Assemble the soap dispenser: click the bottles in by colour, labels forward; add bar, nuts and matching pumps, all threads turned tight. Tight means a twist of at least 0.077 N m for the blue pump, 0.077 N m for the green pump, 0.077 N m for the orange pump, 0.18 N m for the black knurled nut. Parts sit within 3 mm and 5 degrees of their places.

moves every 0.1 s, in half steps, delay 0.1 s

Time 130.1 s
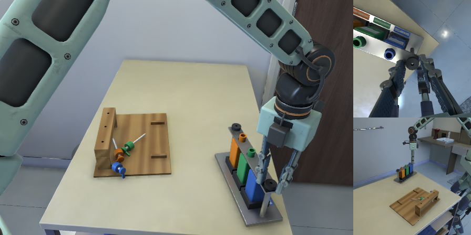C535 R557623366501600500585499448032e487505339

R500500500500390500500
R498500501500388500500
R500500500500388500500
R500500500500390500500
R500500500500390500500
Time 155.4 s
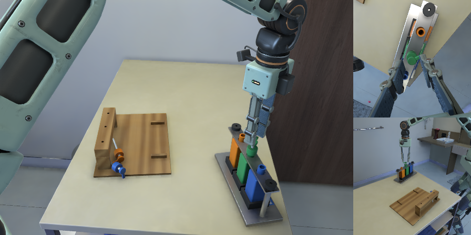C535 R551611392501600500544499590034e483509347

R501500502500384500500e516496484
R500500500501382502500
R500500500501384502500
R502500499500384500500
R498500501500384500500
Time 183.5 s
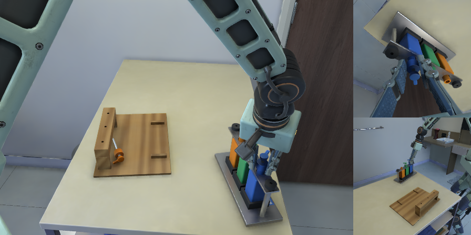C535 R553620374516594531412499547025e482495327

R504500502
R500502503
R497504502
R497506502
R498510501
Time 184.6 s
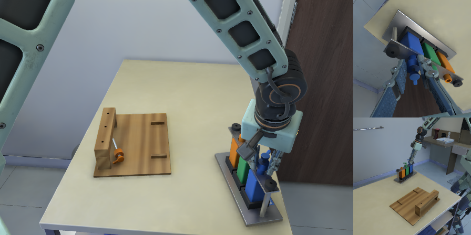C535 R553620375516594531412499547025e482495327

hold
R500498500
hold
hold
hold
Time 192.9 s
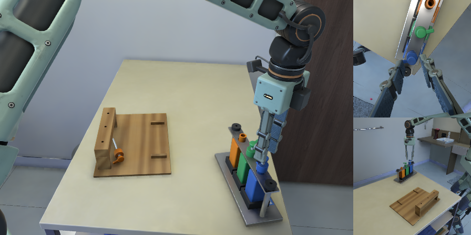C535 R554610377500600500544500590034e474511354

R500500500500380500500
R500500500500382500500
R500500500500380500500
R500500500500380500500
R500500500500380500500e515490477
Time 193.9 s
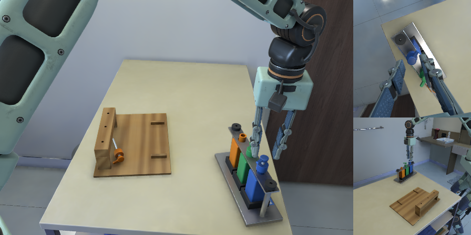C535 R554610378501600500400501491034e484503339

R500500500500380500500e516496478
R500500500500382500500
R500500500500382500500
R500500500500380500500
R500500500500380500500
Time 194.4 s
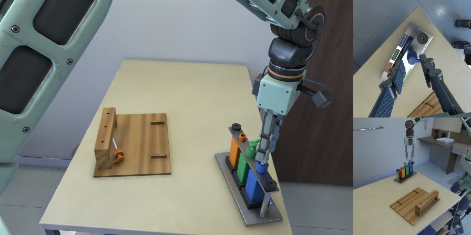C535 R554610378501600500475501403034e489502332

R500504500500382500500e518500480
R500528500500382500500
R500550500500388500500e543520474
R500546500501430502500e540520474
R500526497501474502489e524512485
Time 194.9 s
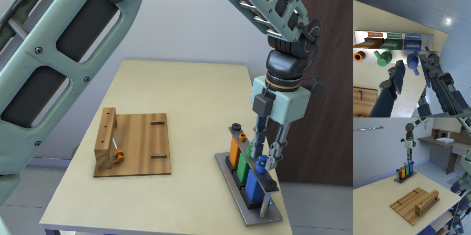C535 R555618377500600500556500417034e497505326

R497510500e508504494
R498504501
hold
R501502502500508500500
R501502502500548500495e502500499
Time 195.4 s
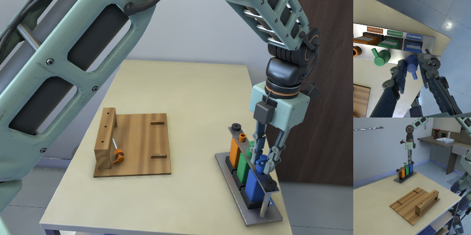C535 R554619377500600500553500415026e498506326

R500502500500588500500
R500502500500608500500
R500502500499610498500
R500502500499612498500
R500502500500614500500
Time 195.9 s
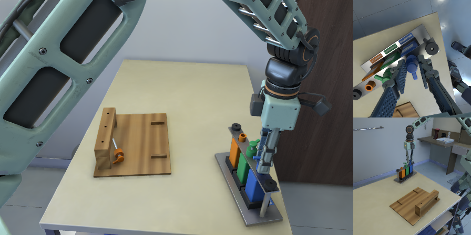C535 R554619377501600501466501406026e495505330

R500502500498612501500
R500502500498612501500
R500502500500610500500
R500502500498610501500
R500502500498612501500
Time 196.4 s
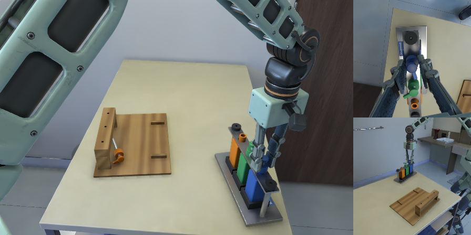C535 R555619378501600500400501492026e490505336

R500502500500612500500e478508531
R499502498500612500500
R499502498498612501500
R500502500498612501500
R498502501500612500500
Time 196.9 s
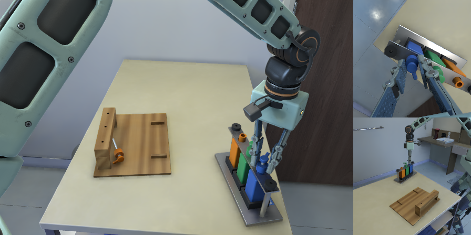C535 R555620378501600500443500582026e485508344

R498502501500612500500
R498502501500610500500
R500502500500610500500e481514531
R498502501500612500500
R498502501500612500500
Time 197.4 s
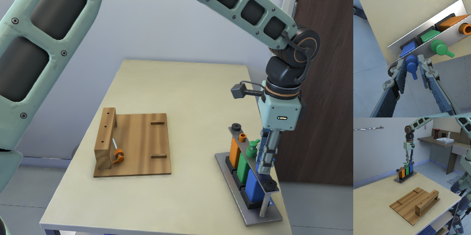C535 R555620377501600500541500591026e480511351

R498502501500612500500
R498502501500612500500
R498502501500612500500
R498502501500612500500e479524530
R498502501500612500500
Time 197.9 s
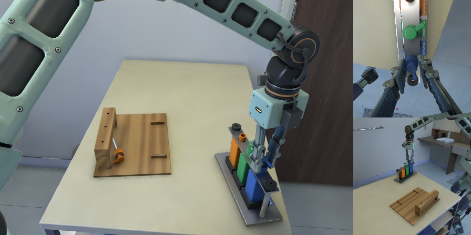C535 R554620377500600501599500511026e475516358

R498502501499612498500
R500502500500612500500
R500502500500612500500
R500502500500604500500e483536532
R501502502500566500500
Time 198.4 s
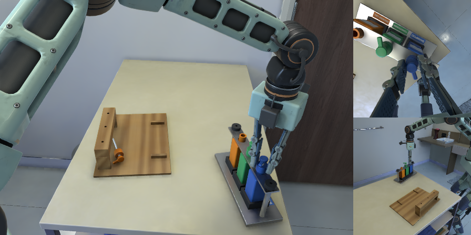C535 R554620378501600501564500423026e471523365

hold
hold
R500502500500500500500
hold
R500502500500500500510
R500502500500500500508
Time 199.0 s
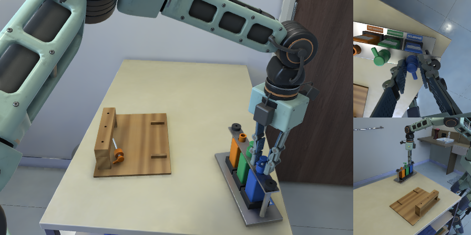C535 R554620378501600500561500421026e471524366

hold
hold
R500494500500492500500
R500464500500450500500
R500436500500406500500
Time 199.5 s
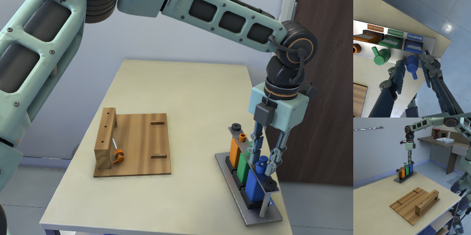C535 R554618378500600500572500430034e470522365

R502448499500384500500
R502482499498380501500
R503500500498380501500e514480478
R500500500500380500500
R498500501501382502500
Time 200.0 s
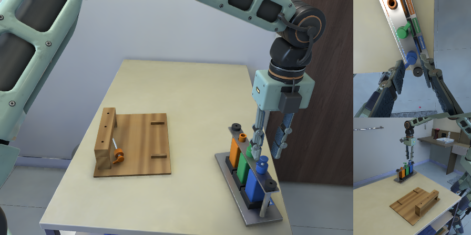C535 R554611378501600500594499533034e473513357

R500500500501382502500
R502500499500380500500
R500500500500380500500e512484476
R500500500500380500500
R500500500500380500500
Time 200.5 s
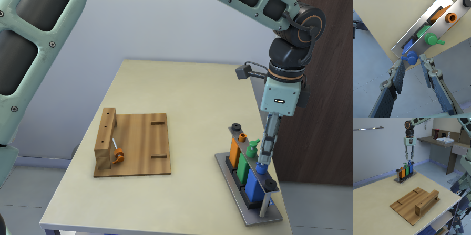C535 R554611378501600500513500599034e478507349

R500500500500380500500
R500500500501382502500
R500500500500382503500
R500500500500382500500e514492478
R500500500500380500500
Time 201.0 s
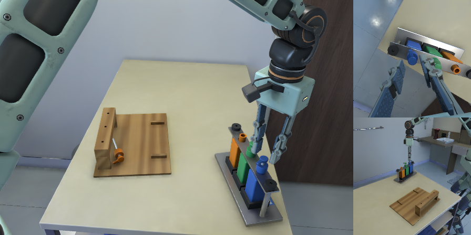C535 R554611378501600500411501545034e483504342

R498500501500380500500
R500498500500382500500
R500500500500380500500
R500500500500380500500
R500500500501380502500e516498478
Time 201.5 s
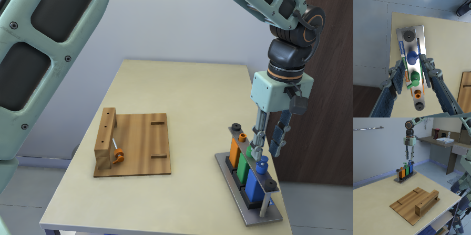C535 R554611378501600500420501440034e488502334

R500500500501380502500
R500500500500382500500
R500500500500382500500
R500500500500382500500
R502506499500380500500
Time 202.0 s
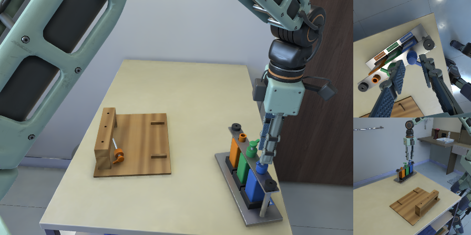C535 R554611378500600500507500400034e493502328

R500514500500388500500e529508469
R500530500501430502500e533514474
R500544500e530520483
R500540500500496500500e523516491
R500526500500500500489e514510492
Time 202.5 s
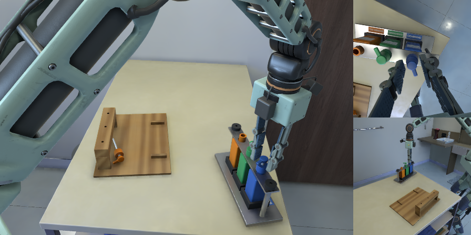C535 R555619377500600500558500418034e500506323

Re506504495
R499504498
hold
R500500500500508500500
R500500500500548500500
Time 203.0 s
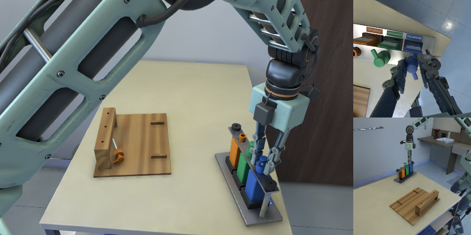C535 R554620377500600500556500417026e501507323

R500502500500588500495
R500502500500608500500
R500502500500612500500
R498502501500610500500
R498502501500612500500
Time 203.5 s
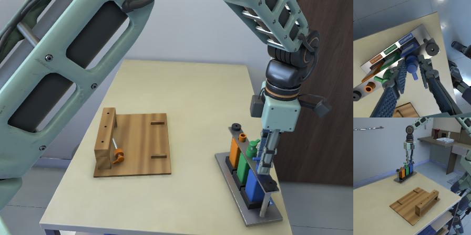C535 R554620377501600501457501410026e496506328

R498502501500610500500
R500502500500612500500
R500502500498612501500
R500502500498610501500
R500502500500610500500e478504531
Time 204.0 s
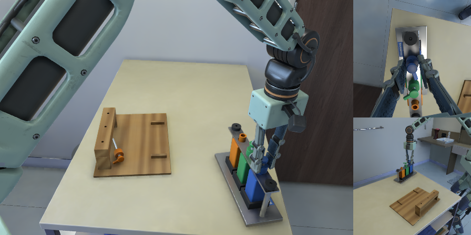C535 R555620377501600501400501492026e492506335

R500502500500612500500
R500502500498612501500
R500502500498612501500
R500502500500612500500
R500502500500612500500
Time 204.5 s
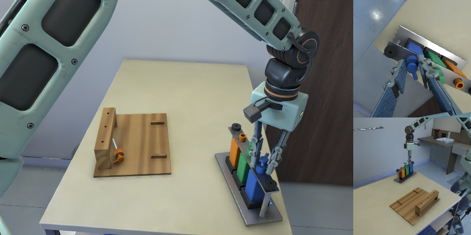C535 R555620377501600500443500582026e486507342

R500502500500612500500
R500502500500612500500
R500502500500610500500e478514531
R498502501500610500500
R498502501500612500500
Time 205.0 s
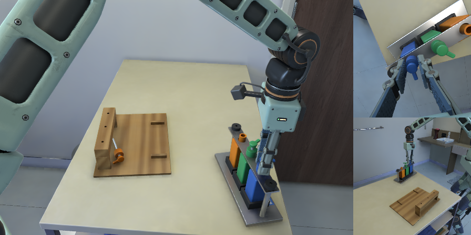C535 R554620377500600500532500595026e481510350

R500502500500610500500
R500502500500612500500
R500502500499612498500
R498502501499612498500
R500502500500610500500
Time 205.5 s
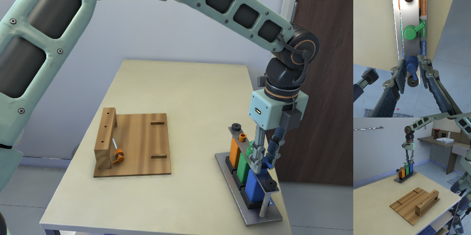C535 R554621378500600500599500510026e477515357

R500502500500610500500e481524528
R500502500500612500500
R498502501499612498500
R498502501499604498500
R500502500500566500500
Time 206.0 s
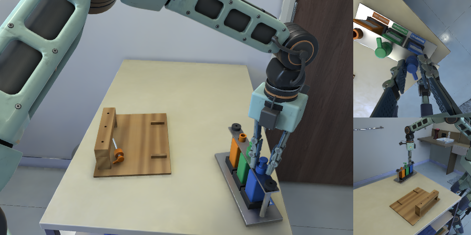C535 R554621378501600500569500428026e472521363

R500502500500524500500
hold
hold
R500500500500500500510
R500500500500500500508
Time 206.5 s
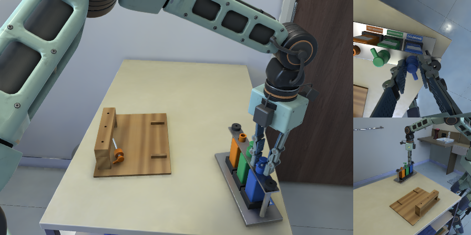C535 R554621378501600500560500420027e472521364

hold
hold
R500494500500492500500
R500464500500454500500
R500438500500414500500e499460471
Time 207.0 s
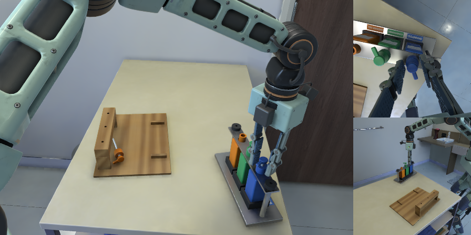C535 R554618378501600500571500430034e472519362

R502450499500394500500e503464470
R502484499498390501500
R500500500498390501500
R500500500500392500500
R500500500501392502500
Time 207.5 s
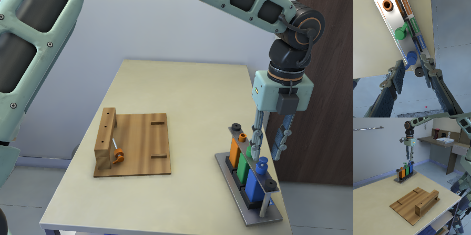C535 R554611377501600500595499532034e475511354

R500502500501390502500
R500500500500390500500
R500498500500390500500e512486479
R500500500500390500500
R501502502500390500500
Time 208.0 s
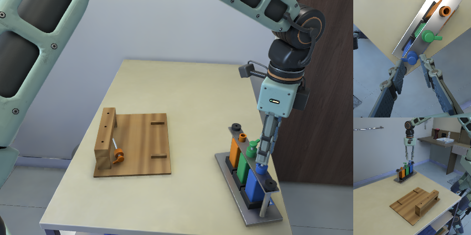C535 R554612378501600500521500598034e479507348

R500500500500392500500
R500504500500392500500
R500526500500390500500
R500550500500398500500
R500546500500436500500
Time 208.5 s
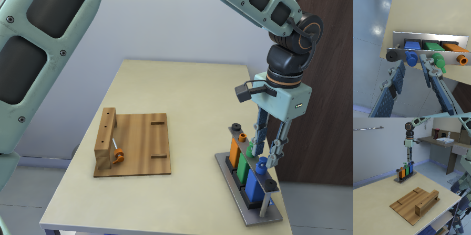C535 R554619378501600500432501573034e485506342

R500528500500476500489
hold
R500504500
hold
R500500500500508500500
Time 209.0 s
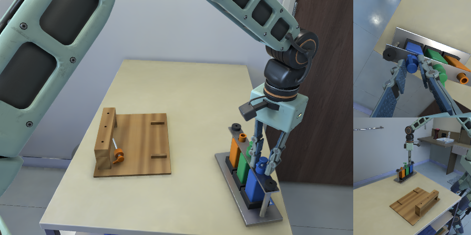C535 R554621378501600500429501570026e486507342

R500502500500544500495e490506517
R500502500500584500500
R500502500500602500500
R500502500500606500500
R500502500500606500500
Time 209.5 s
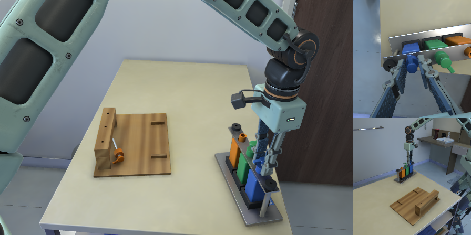C535 R554621377501600500502500600026e483509347

R500502500500604500500
R500502500500606500500
R500502500500608500500e479520530
R500502500500608500500
R498502501500606500500
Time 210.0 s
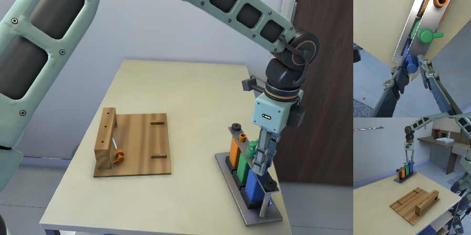C535 R554621377500600500579499562026e478513354

R498502501500606500500
R500502500500604500500
R500502500500606500500
R500502500500606500500
R498502501500606500500e484526529
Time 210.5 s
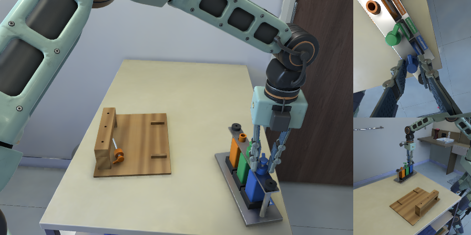C535 R554621377501600501591500459026e474518360

R498502501500600500500
R498502501498576501500
R500502500498548501500
R500502500500524500500
hold
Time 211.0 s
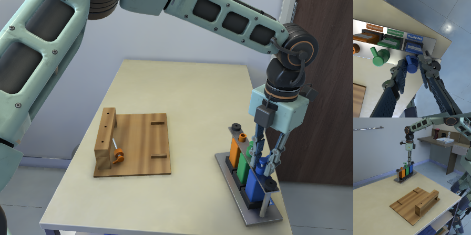C535 R554621378501600500561500421026e472522364

hold
R500500500500500500510
R500500500500500500509
hold
hold
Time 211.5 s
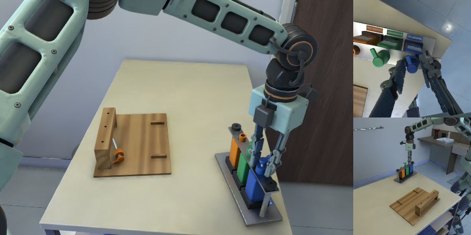C535 R554621378501600500561500421035e472522364

R500500500
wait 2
R500486500
R500468500
R500448500500492500500
R497440502498480501500
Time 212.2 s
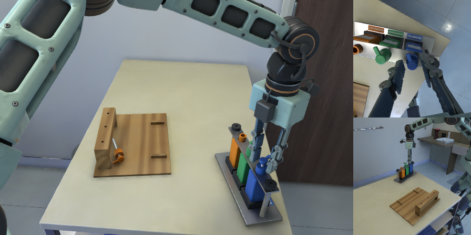C535 R554613378501600500564500423035e471519363

R481444508498454504500
R460460516499430508511
R431490530501416509500e467472489
R407520542501408509500e455476495
R390538549501402509500
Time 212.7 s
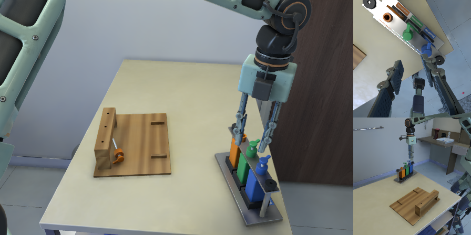C535 R540609384495600499597504475046e464511359

R389542550503402510500
R387544552505402511500
R387546552507402513500
R386544550508404514500
R387544552510404515500
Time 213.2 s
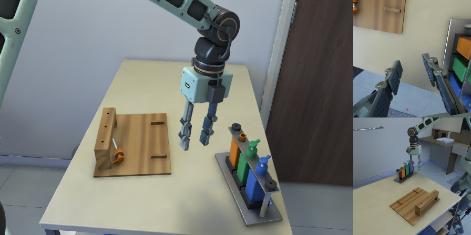C535 R507622399487599495572513569046e455507358

R387544552512404513500e479504508
R389544550512404513500
R390544549513406515500
R392542548516410516500
R407536542515422514500
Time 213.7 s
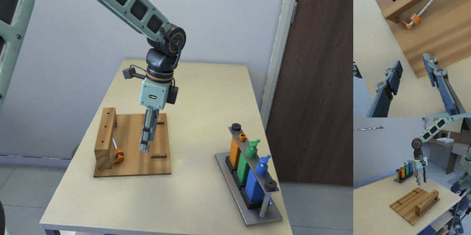C535 R477634413480598493492506600046e451510361

R426528534513438511500
R450520523509456509500
R469512512506474505500
R487504507
R497500502501498502500
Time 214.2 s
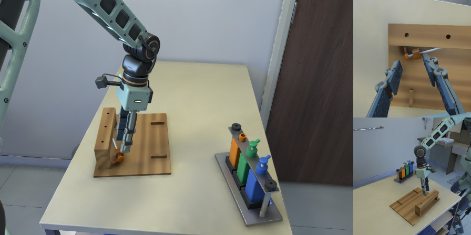C535 R467637417478597492463499593046e451513364

hold
R500500500
R499502498
R496516498
R493532497
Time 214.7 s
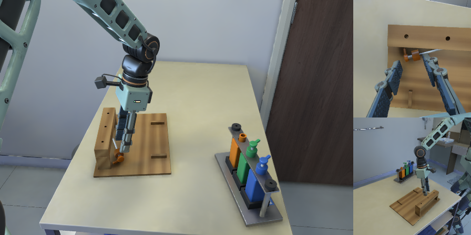C535 R467639417478597492463499593046e451513364

R492540496
R492536496
R495522496
R497508500
hold
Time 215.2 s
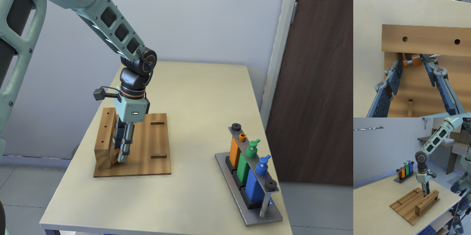C535 R465646417478597492463499593046e451517366

R500498500500500500487
hold
hold
hold
hold
R500500500500500500495
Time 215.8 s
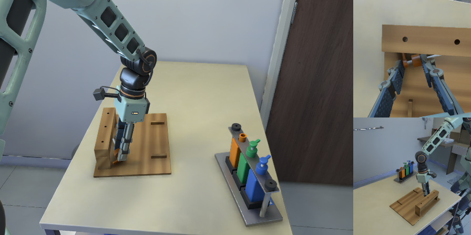C535 R465646417478597492463499593036e451517366

hold
hold
R505498487
R512498469e502486489
R521496453e506478484
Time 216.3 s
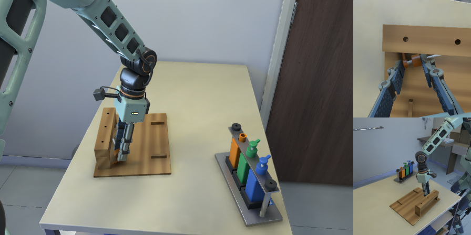C535 R466645415478597492463499593036e451515365

R522494445499498498500e508476480
R520484456494492495500e494480485
R516474471490482490500
R524462461490468490500
R539454438491454494500
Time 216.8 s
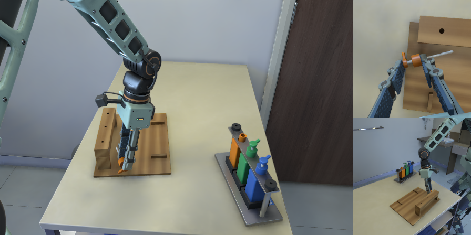C535 R472640402485598485451506587036e450509360

R553458415496442501500
R555476409499438506500
R544514424501438509500
R529546452503444510500
R514552478501460509500
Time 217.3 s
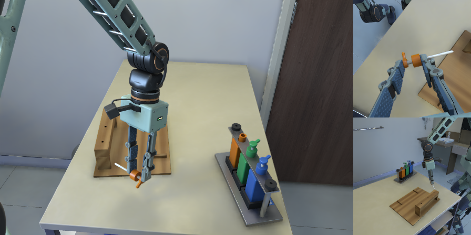C535 R483637383490597479415503553036e457503353

R505538494501478504500
R502518499
R498506501500498500500
hold
hold
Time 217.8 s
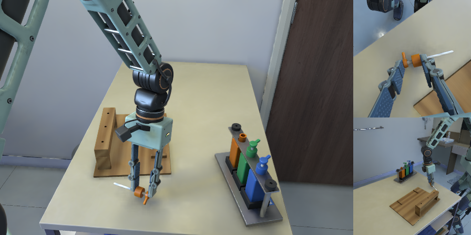C535 R484644381491597478408500540036e460505355

R500506500
R500512500
R503516500498500501500
R503514500
R500510500
